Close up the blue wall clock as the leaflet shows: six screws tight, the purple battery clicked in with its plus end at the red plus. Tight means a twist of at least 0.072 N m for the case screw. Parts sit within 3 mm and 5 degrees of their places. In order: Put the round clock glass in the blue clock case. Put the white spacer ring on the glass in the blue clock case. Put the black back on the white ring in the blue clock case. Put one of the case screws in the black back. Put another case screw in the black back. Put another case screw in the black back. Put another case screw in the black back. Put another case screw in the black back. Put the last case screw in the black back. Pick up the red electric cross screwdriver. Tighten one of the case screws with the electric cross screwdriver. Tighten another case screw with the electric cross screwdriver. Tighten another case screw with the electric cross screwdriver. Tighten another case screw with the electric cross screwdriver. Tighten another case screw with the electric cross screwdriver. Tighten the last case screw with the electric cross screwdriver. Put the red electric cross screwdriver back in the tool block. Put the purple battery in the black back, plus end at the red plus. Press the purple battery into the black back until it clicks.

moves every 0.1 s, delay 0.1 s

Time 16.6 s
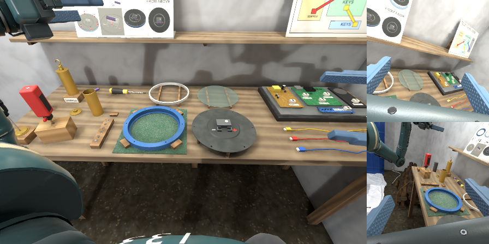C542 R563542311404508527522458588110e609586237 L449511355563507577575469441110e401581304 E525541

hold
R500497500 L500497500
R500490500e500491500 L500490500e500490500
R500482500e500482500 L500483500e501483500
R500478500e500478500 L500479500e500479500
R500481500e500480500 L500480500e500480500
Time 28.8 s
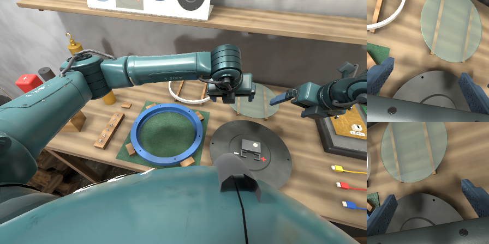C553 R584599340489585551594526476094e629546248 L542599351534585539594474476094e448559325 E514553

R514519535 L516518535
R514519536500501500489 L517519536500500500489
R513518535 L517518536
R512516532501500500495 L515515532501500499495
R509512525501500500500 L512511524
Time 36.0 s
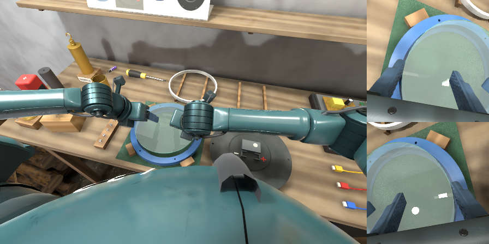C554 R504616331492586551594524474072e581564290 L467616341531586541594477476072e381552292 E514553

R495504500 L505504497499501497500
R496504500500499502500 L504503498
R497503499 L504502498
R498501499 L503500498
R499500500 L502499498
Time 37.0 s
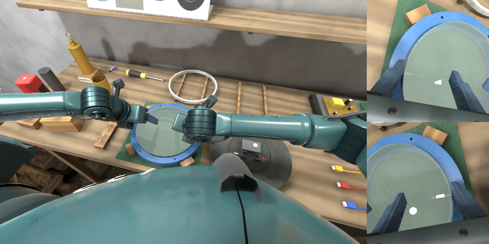C554 R504618331490585551593526475070e583565289 L466618341534585540594474476070e380552291 E514553

R503498500 L497497501
R503492499 L497492500
R503486499 L498486500
R502484500 L498484500
R502484500 L498485501
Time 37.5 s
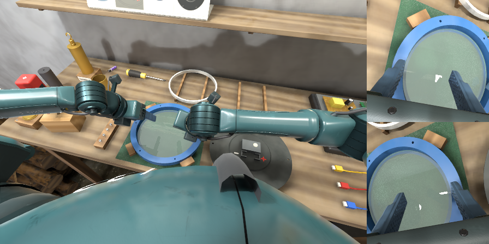C553 R506613331490585551593526475070e585562290 L465612341534585540593474476070e379550290 E514553

R501490500 L499491501
L500497500
hold
hold
R507497498 L503501509500500501496e505500508
R517494495 L506502520501500503489
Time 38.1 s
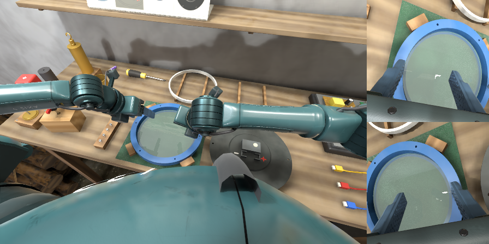C553 R506610330490585551593526475070e586561289 L465610342534585540594474476069e380549291 E514553

R527492493 L510502531502500504500
R533491491500500499505 L512503538502500505492
R538491488500500497500 L513502543501500506500
R539493486499500496500e531487483 L514502543501500506492
R540496484499500494500e529486482 L515502544502500506500e531505529
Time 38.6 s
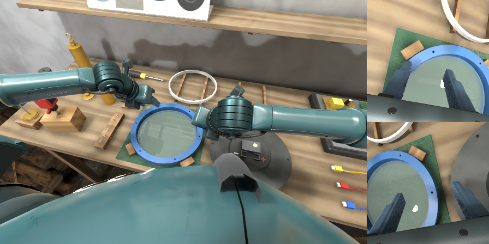C553 R523606325492586551594523475075e602557281 L471612361526587541595483475046e392555305 E514553

R540500482499500492500e526489481 L514503544502500506492e532502527
R540502480499500491500 L513503544502500506500
R539503480499500491504 L513503543502500506492
R537503481499500491500 L514502542502500506500
R534503482498500491505 L513502539502500505497
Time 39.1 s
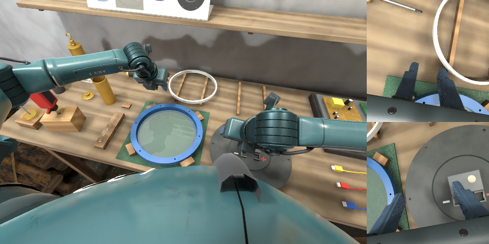C553 R544606315505587550596509475078e615552270 L479613384517589543597494475027e411556318 E514553

R525502487499500493500 L509502530502499504500
R517501491499501496500 L506501521
R509501495499501498500e504495496 L502500511501500501500
R503500498500500499500 L500500503
hold
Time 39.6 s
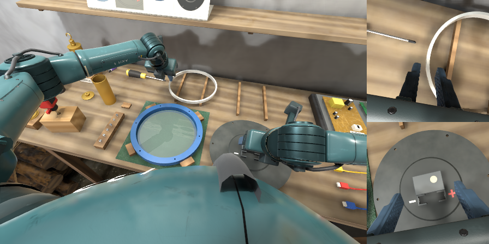C553 R554606309513587548597500474080e619550265 L482613396512589545597500475024e420556322 E514553

hold
hold
hold
L502504507
L503509513
L505512515501500500500
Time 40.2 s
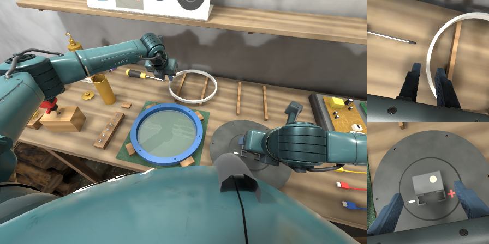C553 R554606309513586549597500474080e620550265 L483615398512588545597500475024e423557322 E514553

L504513515
L503514512
L502515508
L502514505
L500512503
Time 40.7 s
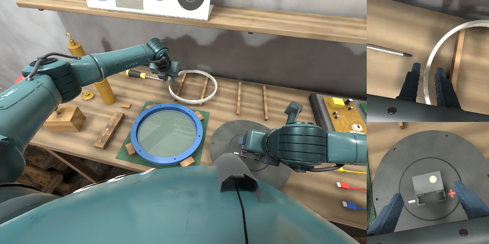C554 R554606309513587548597500474080e619550265 L484622404512588546597500475024e430560323 E514553

L500507502
hold
hold
L501499500500500500476
hold
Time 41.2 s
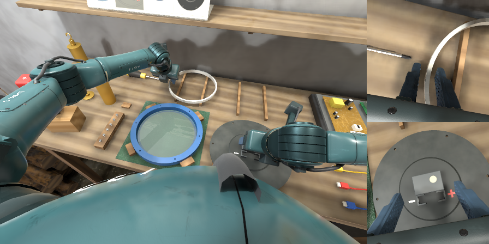C553 R554606309513587548597500474080e619550265 L485625404512588546597500475022e431561323 E514553

L500500500
hold
hold
hold
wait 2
L499493495
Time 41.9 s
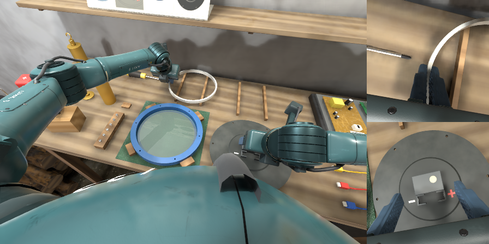C553 R554606309513587548597500474080e619550265 L485625404512588546597500475006e431561323 E514553

L498485491
L496480488
L496479487
L497482488
L498487491
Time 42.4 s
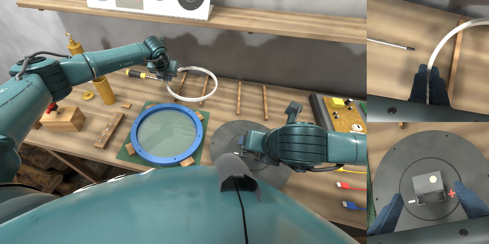C553 R554606309513587549597500474080e619550265 L483616399512588546597500475006e422557322 E514553

L499492495
hold
hold
hold
L496500491
L491500482500500501500e484497495
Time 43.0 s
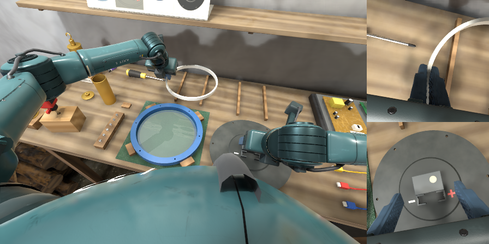C554 R554606309513587548597500474080e619550265 L483613397512588546597500475006e420557321 E514553

L486499473e475495491
L483498466500500501500
L481499461500500502500
L480499460500500502500
L480499459500500502500
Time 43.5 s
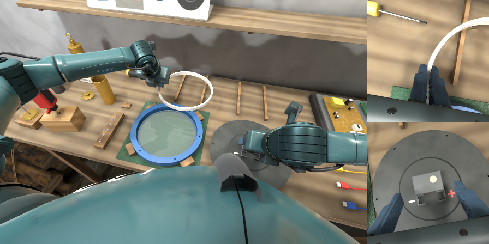C554 R554606309513587548597500474080e619550265 L474613380509588547597503475006e404555314 E514553

L480499459500500502500
L481499460
L481500461499500502500
L484501465
L488503468e484494485
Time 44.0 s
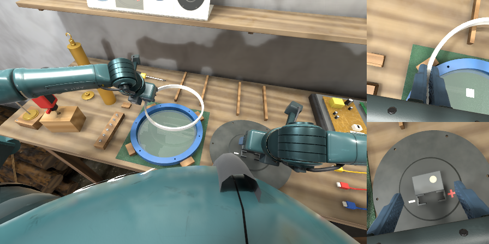C553 R554606309513587548597500474080e620550265 L464612359506588547597507475006e390553304 E514553

L491504472500500500500
L492505473
L493505478
L495504483
L498502490
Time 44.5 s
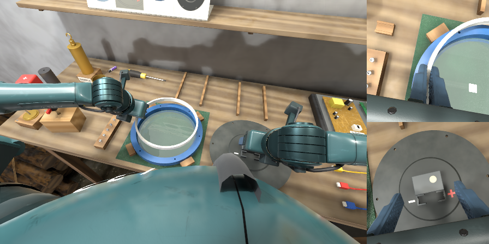C553 R554606309513587548597500474080e619550265 L459615345506588547597507475006e385552297 E514553

hold
hold
hold
L500501501
L500503501
L500505500
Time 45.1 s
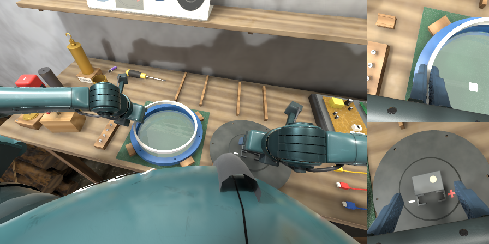C553 R554606309513587548597500474080e619550265 L458615343506588547597507475006e385552297 E514553

L500505500
L499505501
L499505501
L500505501
L501505500
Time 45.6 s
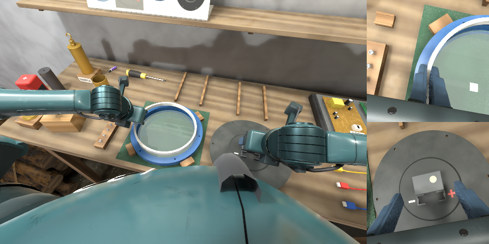C553 R554606309513587548597500474080e619550265 L458618344506588547597507475006e385553297 E514553

L500505500
L500505500
L501505499
L501505499
L501505499500500501500
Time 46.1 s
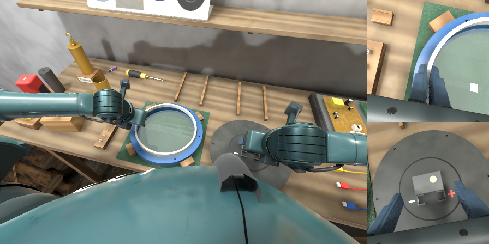C553 R554606309513587549597500474080e619550265 L458621344506588547597507475006e385554297 E514553

L501506500
L501505500
L501500500499500500500
hold
hold
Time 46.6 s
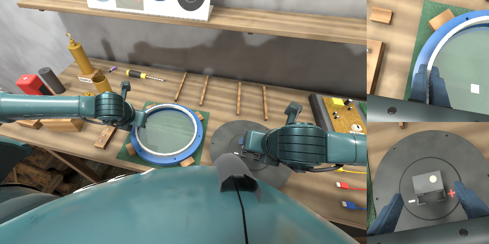C554 R554607309513587548597500474080e619550265 L459622343506588547596507475006e385554297 E514553

hold
hold
hold
L500500501500500500517
hold
L500500500
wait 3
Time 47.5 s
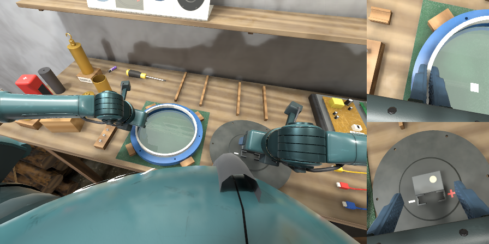C553 R554606309513587549597500474080e619550265 L459622343506588547596507474013e385554297 E514553

hold
hold
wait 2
L500495500
L500485500
L499479499500503500505
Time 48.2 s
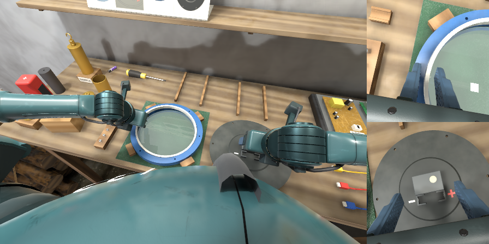C554 R554606309513587548597500474080e619550265 L459620343506588547596507474023e385553297 E514553

L498478499501507499500
L497484498501512498500
L496490498501516497500
L496494497501518496506
L496496497501518496500
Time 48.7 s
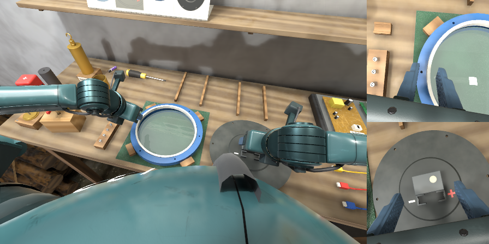C553 R554606309513587548597500474080e619550265 L457611342518587546590505456032e378547289 E514553

L496496496502517496504
L496496496502517496500
L496495496501518496504
L495495496501518496500
L495495496502518496504
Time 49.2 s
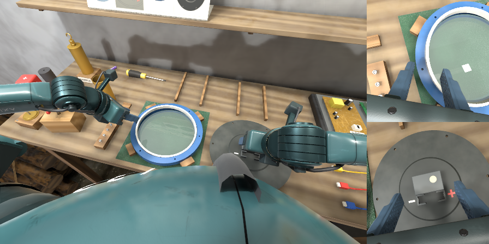C553 R554606309513587548597500474080e619550265 L455609340539584539570500429042e373541279 E514553

L495495495502518497500
L495495496502518497504
L495495496502518496500
L495496495501518496504
L495496495501517497500
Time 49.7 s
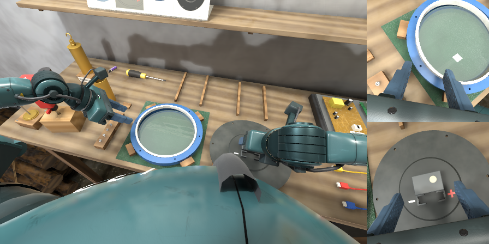C553 R554606309513587548597500474080e619550265 L452606338555579526543500410053e371538274 E514553

L496496496502515497500
L497496497502512498500
L498498498501507499500
L499499499500503499500
L500500499500501500505
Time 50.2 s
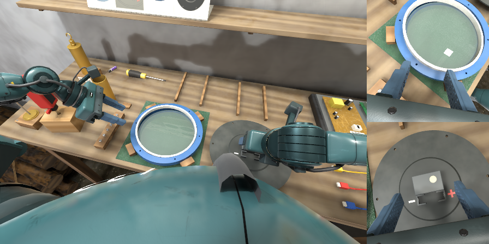C553 R554606309513587548597500474080e619550265 L450604337562577516524501403054e371538273 E514553

L500500500500500500500
hold
L500500500500500500497
hold
hold
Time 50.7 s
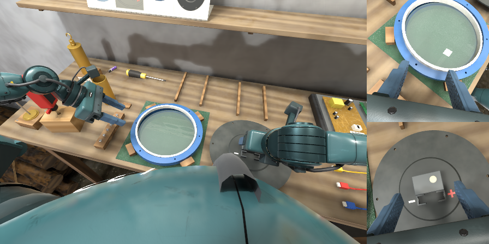C553 R554606309513587548597500474080e619550265 L450604336563577515523500403056e371538273 E514553

hold
L502503506499497500500
L504506513499493501500
L505509519499489502500
L505510524499486503500
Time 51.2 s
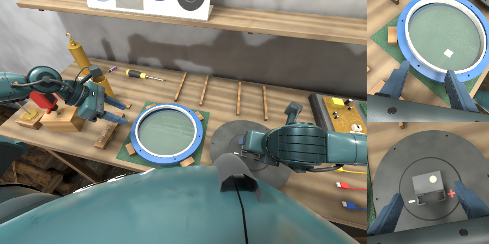C554 R554606309513587548597500474080e619550265 L451606340561577519530500405056e372540277 E514553

L507511527499485503500
L507512528499484503500
L506512528499484503500
L506512527499484502500e512507522
L506511525499485502500
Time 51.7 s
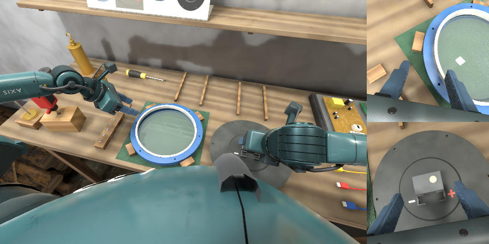C553 R554606309513587548597500474080e619550265 L455612355549581532555500417056e377545288 E514553

L505509524499486503500
L504508518499489502500
L503505512499492501500
L501503506
hold
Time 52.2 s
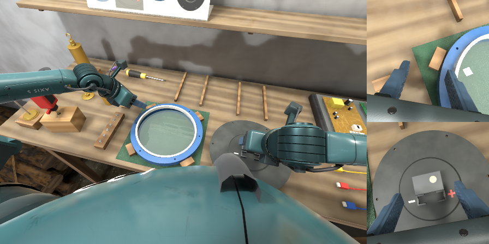C553 R554607309513587548597500474080e619550265 L457617364540583540571500430056e382548295 E514553

L499500500
hold
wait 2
L500501500
L500503500
L501505499
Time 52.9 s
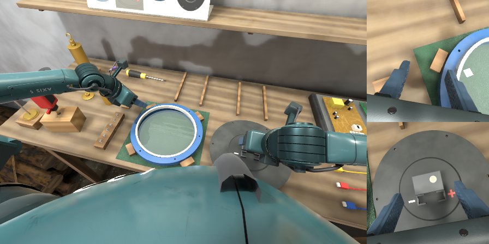C553 R554607309513587548597500474080e619550265 L457617364540583540571500430056e382549295 E514553

L501506499
L501506499
L501506499
L501504498
L502502498
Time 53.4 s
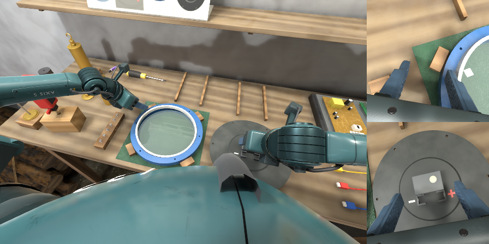C554 R554607309513587548597500474080e619550265 L458620364539583540571500430056e383550295 E514553

L503501498
L503500498
L502500498
L501500498
L501500498
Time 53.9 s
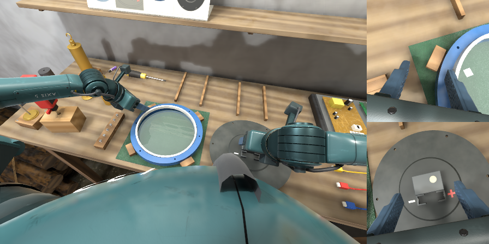C553 R554607309513587548597500474080e619550265 L459620363539583540571500430056e383550295 E514553

L501500499
L501500499
hold
hold
hold
L499489501
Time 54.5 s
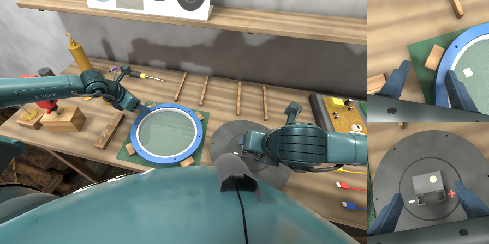C553 R554607309513587548597500474080e619550265 L459620362539583540571500430056e383550295 E514553

L498479500500501500500
L496476494501505500500
L493479485501510499500
L492485477501514497500
L492490472501517496500
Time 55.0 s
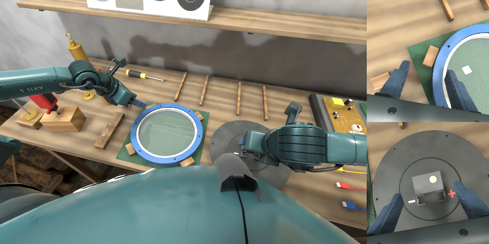C554 R554607309513587548597500474080e619550265 L457610358544582536564500423056e377545288 E514553

L492492470501518497500
L491492470502519497500
L491492470502518496500
L492493472501517497500
L494495478501514498500
